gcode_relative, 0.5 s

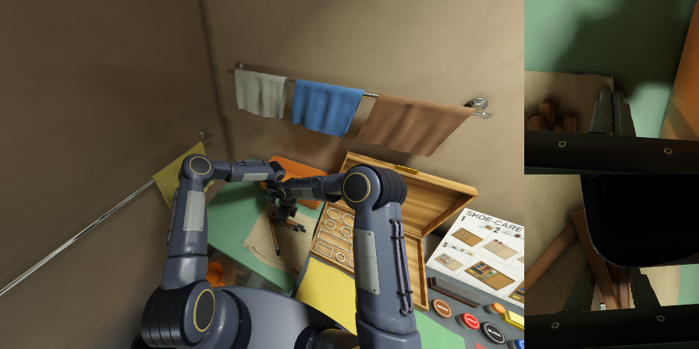R 483 31 17, 0 0 -100, 97 -26 0, 37. L 563 103 13, 0 0 -100, 96 -26 0, 2. Base. Head 15 45. Camera 52 22 737, 68 18 -71, 26 -97 0

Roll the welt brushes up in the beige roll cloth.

T1 G91 G1 X-5.6 Y1.5 Z0.2 A0.0 B0.0 C0.0 S33.6
T2 G91 G1 X0.0 Y0.0 Z0.0 A0.0 B0.0 C0.0 S2.9
